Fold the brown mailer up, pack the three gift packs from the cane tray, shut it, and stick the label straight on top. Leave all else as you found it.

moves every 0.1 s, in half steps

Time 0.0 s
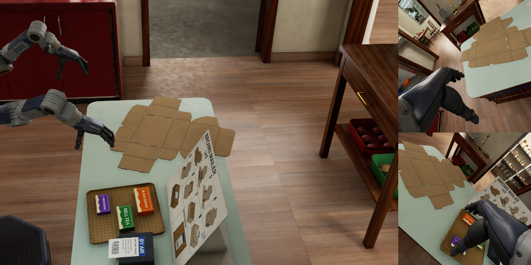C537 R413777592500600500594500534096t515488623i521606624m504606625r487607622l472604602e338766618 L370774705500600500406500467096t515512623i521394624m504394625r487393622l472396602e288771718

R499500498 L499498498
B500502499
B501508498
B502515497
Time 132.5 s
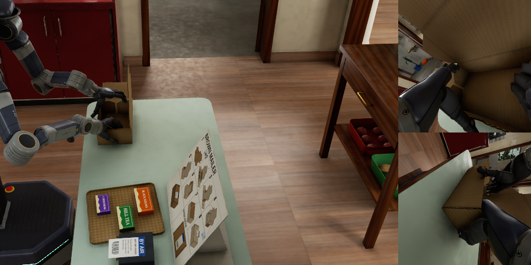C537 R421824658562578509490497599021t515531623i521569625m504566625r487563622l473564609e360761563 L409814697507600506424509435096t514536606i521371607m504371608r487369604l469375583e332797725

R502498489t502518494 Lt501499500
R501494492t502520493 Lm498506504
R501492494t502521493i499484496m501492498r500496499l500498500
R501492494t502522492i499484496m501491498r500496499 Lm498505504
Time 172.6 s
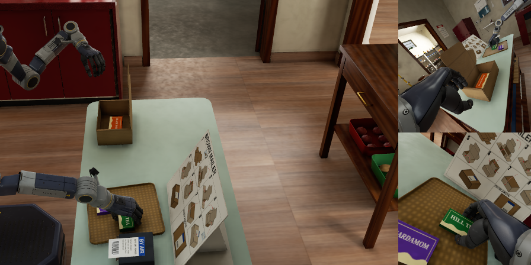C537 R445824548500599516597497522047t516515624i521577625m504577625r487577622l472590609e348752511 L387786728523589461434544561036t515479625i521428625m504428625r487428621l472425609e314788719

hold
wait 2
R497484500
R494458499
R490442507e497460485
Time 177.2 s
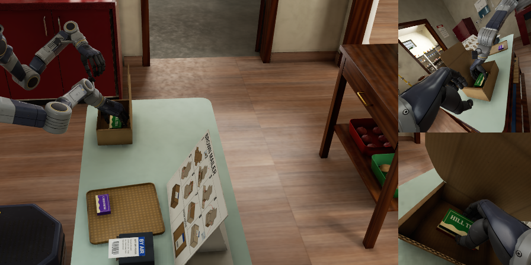C537 R417819685501599516599497512047t515515624i521577625m504577625r488577621l472590609e381753596 L387786729523589461434544561036t515479625i521428625m504428625r487428621l472425609e314788719

R498498497500502500500
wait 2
R499500498t501511499i500494500m500497500r500499500
Rt500504500i500498500m500499500
Rt500499500i500501500m500501500r500501500l500501500
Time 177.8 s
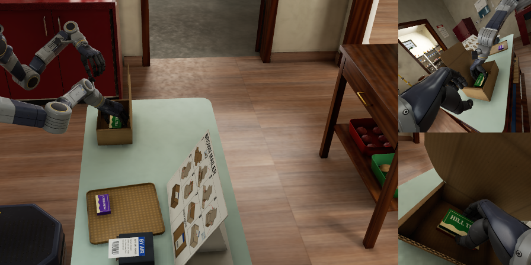C537 R417819685502599516599497511048t515514624i521577625m504577626r488577621l472590609e381753596 L387786729523589461434544561036t515479625i521428625m504428625r487428621l472425609e314788719

Rt500498500i500502500m500502500r500502500l500502499
Rt500497500i500503500m500503500r500504500l500504499
Rt500496500i500504500m500504500r500505500l500505498
Rt500492500i500509500m500509500r500509500l499508497
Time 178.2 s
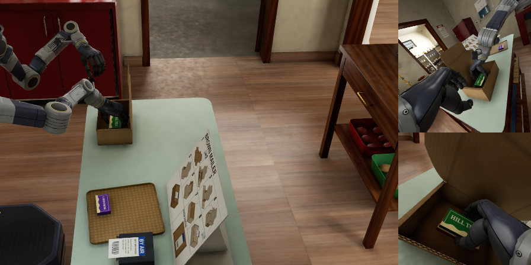C537 R417819685501599516599497511057t515510624i521581625m504581626r488582621l473594607e381753596 L387786729523589461434544561036t515479625i521428625m504428625r487428621l472425609e314788719

Rt500494500r500508500l500504498
Rt500497500l499500500
Rl500497501
Rl500497501
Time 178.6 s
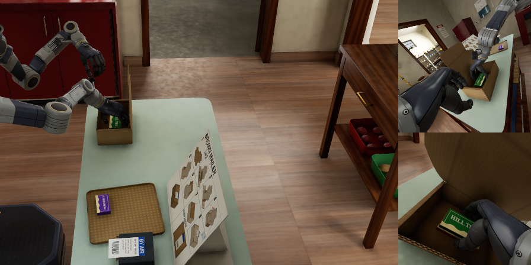C537 R417819685501599516599497511067t515505624i521588625m504588626r488589621l473592608e381753596 L387786729523589461434544561036t515479625i521428625m504428625r487428621l472425609e314788719

Rl500498501
hold
hold
R498492497
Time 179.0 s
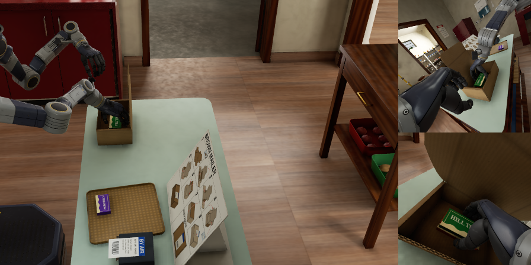C537 R417819685502599516599497511067t515505624i521588625m504588626r488589621l472591609e381753596 L387786729523589461434544561036t515479625i521428625m504428625r487428621l472425609e314788719

R493460493
R487426482e519468474
R481418457e524466451
R480428431e523474429
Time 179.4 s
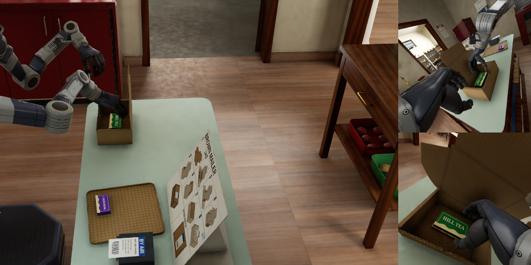C537 R414804678502599516599496511067t515505624i521588625m504588626r488589621l472591609e385748590 L387786729523589461434544561036t515479625i521428625m504428625r487428621l472425609e314788719

R487448406e518482408
R494468389e509492393
R501482378e498498384
R505492373e486500377
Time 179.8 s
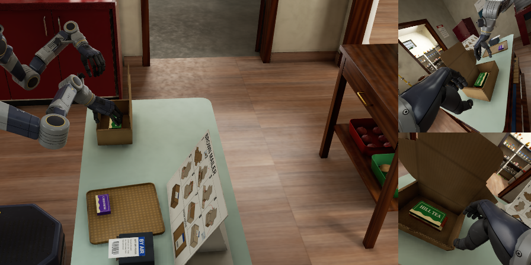C537 R414798654502599516599496511067t515505624i521588625m504588626r488589621l472591609e387746567 L387786729523589461434544561036t515479625i521428625m504428625r487428621l472425609e314788719

R507494372e474498378
R507496372e463492376
R508498374500498500500e450492378
R506500375e438492387
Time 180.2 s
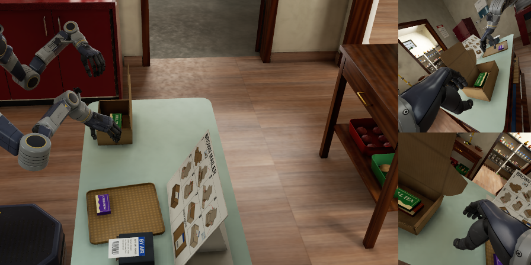C537 R417797626502599516599496511067t515505624i521588625m504588626r488589621l472591609e379745539 L387786729523589461434544561036t515479625i521428625m504428625r487428621l472425609e314788719

R502506376498496501500e426490390
R499512375498492501500e415488399
R499516375500492500500e406484407
R499518375500492500500e403476419
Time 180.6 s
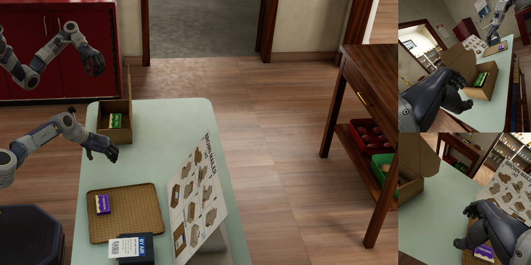C537 R417800598501599516599496517067t515505624i521588625m504588626r488589621l472591609e361742515 L387786728523589461434544561036t515479625i521428625m504428625r487428621l472425609e314788719

R497518376500492500500e406466434
R497518376500492500500e414456449
R497518376500492500500
R499516385500492500500
